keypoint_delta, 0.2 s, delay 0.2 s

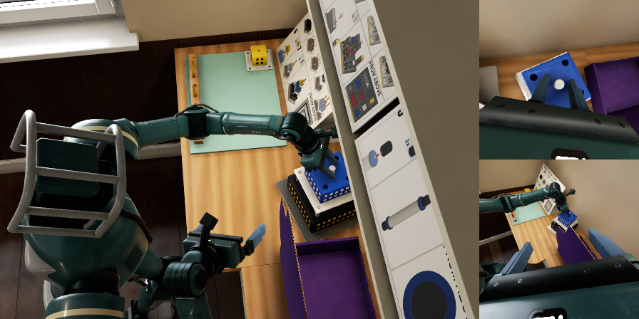R -27 1108 485, 41 56 72, 91 -33 -26, 110. L 242 1413 799, 57 81 -15, -26 0 -96, 36. Base. Camera 1623, -1 86 51, 100 1 0

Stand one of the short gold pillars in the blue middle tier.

R500500500 L491474503502500501500500501 B500500500
